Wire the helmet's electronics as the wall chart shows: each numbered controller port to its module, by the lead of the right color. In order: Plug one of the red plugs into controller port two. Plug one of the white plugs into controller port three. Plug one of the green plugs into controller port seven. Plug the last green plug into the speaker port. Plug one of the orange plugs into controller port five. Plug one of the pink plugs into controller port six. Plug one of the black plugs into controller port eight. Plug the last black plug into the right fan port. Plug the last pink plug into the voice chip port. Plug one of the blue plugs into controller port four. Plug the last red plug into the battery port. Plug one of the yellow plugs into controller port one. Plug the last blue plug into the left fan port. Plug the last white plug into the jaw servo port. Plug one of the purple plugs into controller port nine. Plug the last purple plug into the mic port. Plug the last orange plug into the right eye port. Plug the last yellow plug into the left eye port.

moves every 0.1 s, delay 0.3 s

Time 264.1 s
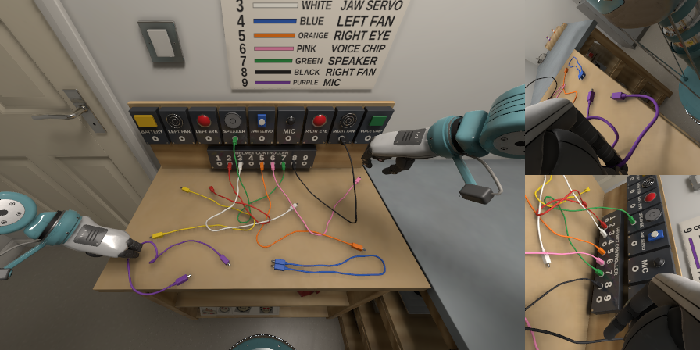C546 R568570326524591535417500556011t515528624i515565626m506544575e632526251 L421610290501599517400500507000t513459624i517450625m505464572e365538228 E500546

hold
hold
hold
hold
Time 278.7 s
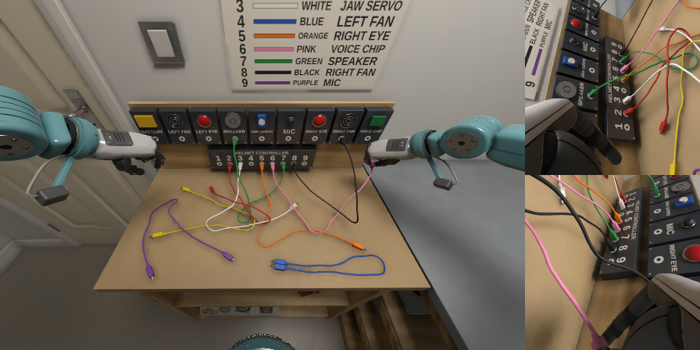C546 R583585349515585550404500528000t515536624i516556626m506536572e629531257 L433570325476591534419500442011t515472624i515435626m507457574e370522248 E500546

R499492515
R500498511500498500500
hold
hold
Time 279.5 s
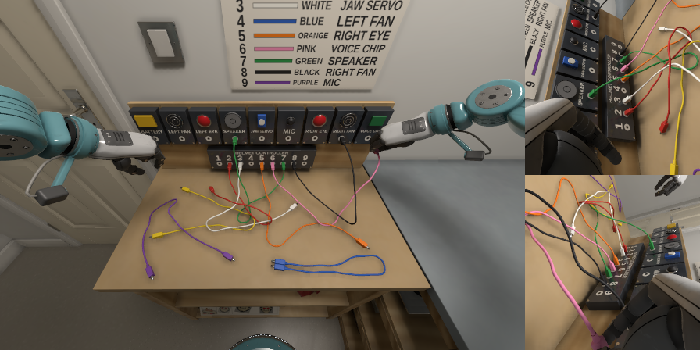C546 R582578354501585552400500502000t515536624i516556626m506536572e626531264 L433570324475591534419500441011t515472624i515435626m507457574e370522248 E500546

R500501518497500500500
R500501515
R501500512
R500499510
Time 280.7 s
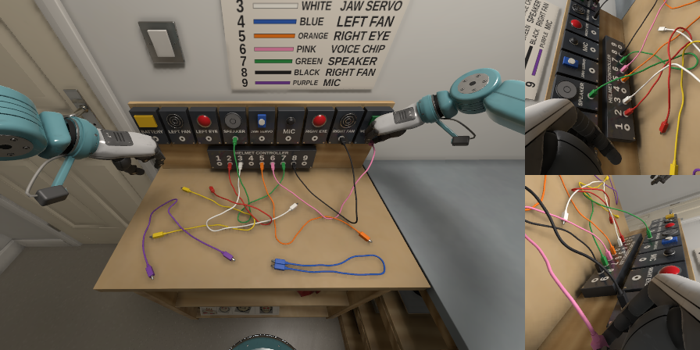C546 R583578364501587549400500503000t515536624i516556626m506536572e619532274 L433570325475591534419500441011t515472624i515435626m507457574e370522248 E500546

hold
hold
hold
hold
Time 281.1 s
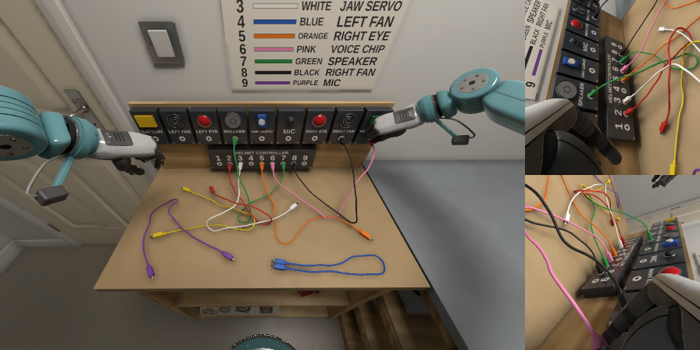C546 R583578365499587549400500498000t516536624i516556626m506536572e617532276 L433570325476591534419500441011t515472624i515435626m507457574e370522248 E500546

R502501505
R502501506500499500500
R503501508501497500500
R505501509501497500500
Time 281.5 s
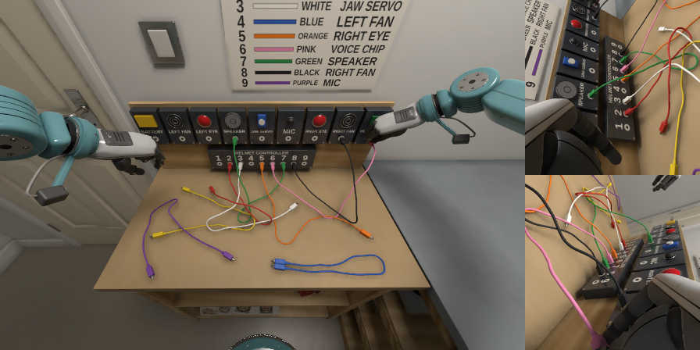C546 R583578365499587549400500498000t516536624i516556626m506536572e617532276 L433570325476591534419500441011t515472624i515435626m507457574e370522248 E500546

R504501509501498499500
R503500508
R502500507
R501501507501502500500
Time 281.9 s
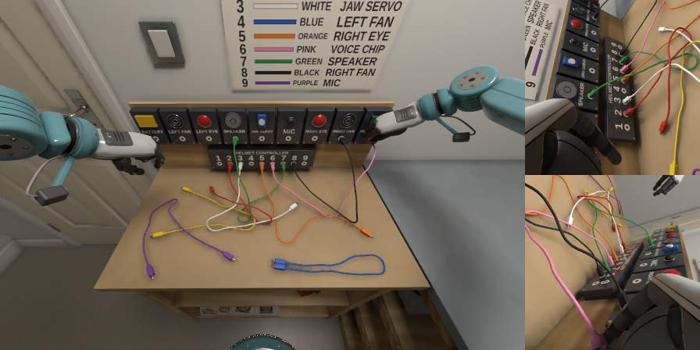C546 R583578366496587549400500493000t516537623i516557626m506536572e615533278 L433570325476591534419500441011t515472624i515435626m507457574e370522248 E500546

R500501506501504500500
R500502506501505500500e501495498
R501504506501504500500e500496500
R502505506e499501501
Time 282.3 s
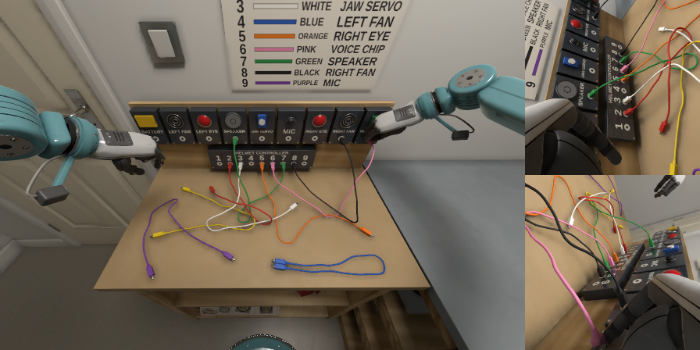C546 R583578367497587549400500495000t518537623i516557626m506536572e615533279 L433570325476591534419500441011t515472624i515435626m507457574e370522249 E500546

R504505505501499500500
R504504504501497500500
R502503501500501499500
R499502498500505499500
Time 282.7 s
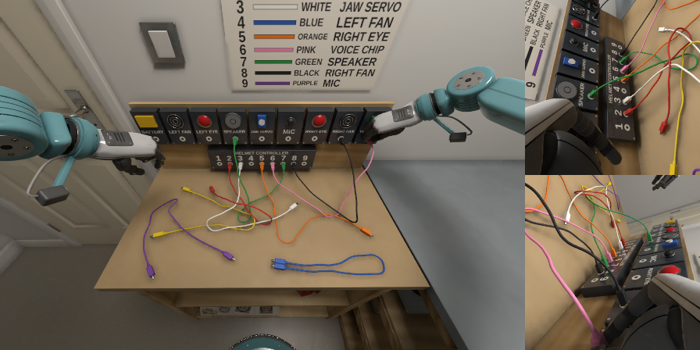C546 R583578367498587549400500496000t517537623i516557626m506536572e616532278 L433570325476591534419500441011t515472624i515435626m507457574e370522249 E500546

R498501498500505500500
R499501499
hold
hold
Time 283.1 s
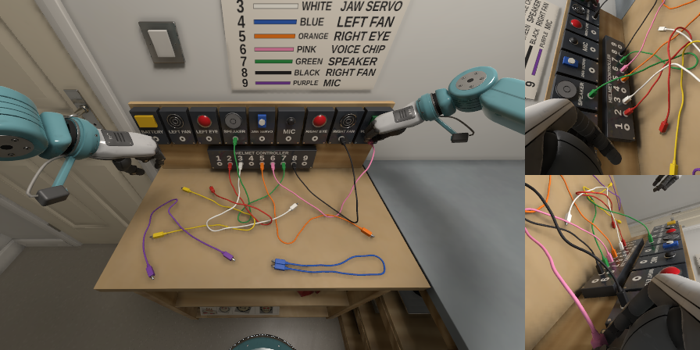C546 R583578366500587550400500499000t516536623i516557626m506536572e617532276 L433570325476591534419500442011t515472624i515435626m507457574e370522248 E500546

Rt501514495i503485494
Rt501500500i500499500
Rt500499500i500501500
Rt500499500i499502500
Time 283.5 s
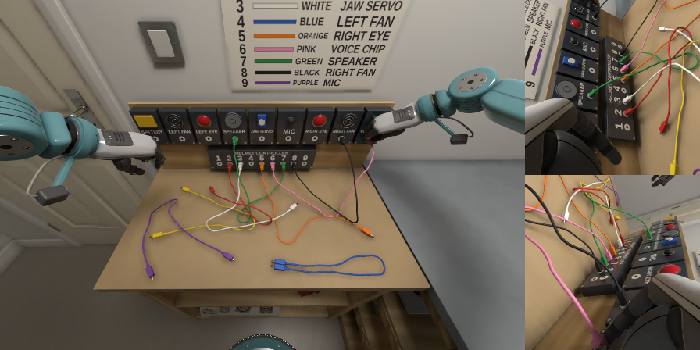C546 R583578366500587550400500500000t515536623i516557626m506536572e617532276 L433570325475591534419500441011t515472624i515435626m507457574e370522248 E500546

Rt500499499
Rt500498500i499502500
Rt500494500i499507499m500502500
R500500500t500494501m500505502
Rt500497501
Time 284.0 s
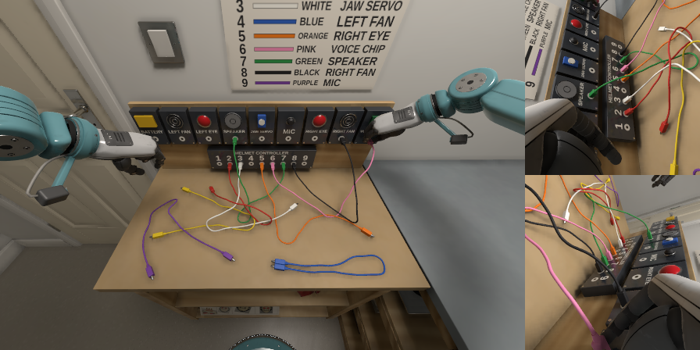C546 R583578366500587549400500500000t515533623i516559626m506536572e617532275 L433570325475591534419500441011t515472624i515435626m507457574e370522248 E500546

Rm501503501
Rm501502500
Ri500499500m500502500
R500496496
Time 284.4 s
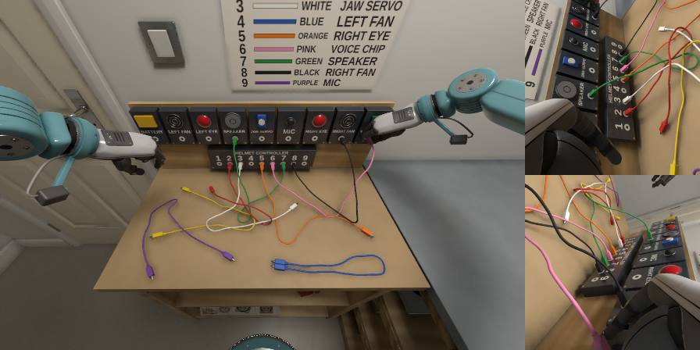C546 R583578366500587549400500500010t515528624i515566625m506540573e617532275 L433570325476591534419500441011t515472624i515435626m507457574e370522248 E500546

R500489489
R498487475501495500500m500501501
R492492458501486500500
R487501446501478500500m500501501e520503470
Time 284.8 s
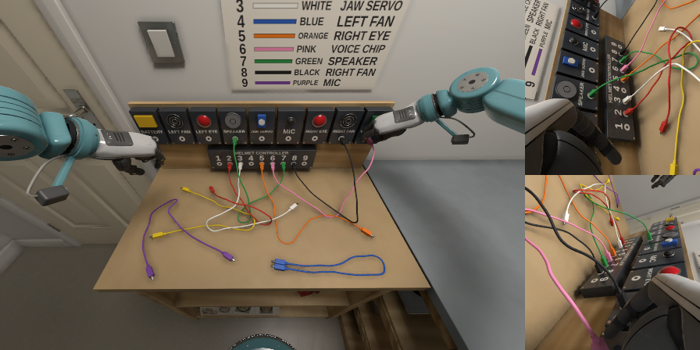C546 R583576364500587549400500500011t515528625i515566625m506542573e619531273 L433570325476591534419500441011t515472624i515435626m507457574e370522248 E500546

R484512443501472501500e516505474
R482518444502469501500e512508479
R481520445502469501500e509509483
R481520444501468502500e507508485
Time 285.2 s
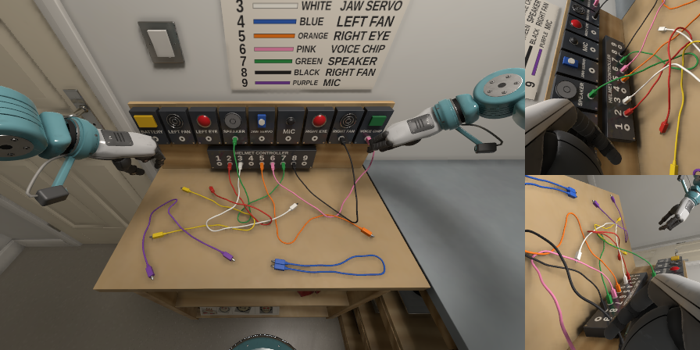C546 R577576343486586550404500472011t515528625i515566625m506543574e627532262 L433570324476591534419500442011t515472624i515435626m507457574e370522248 E500546

R481521444500468502500e505507489
R481521445501468502500e503506493
R481521446501468502500
R481520446500468502500
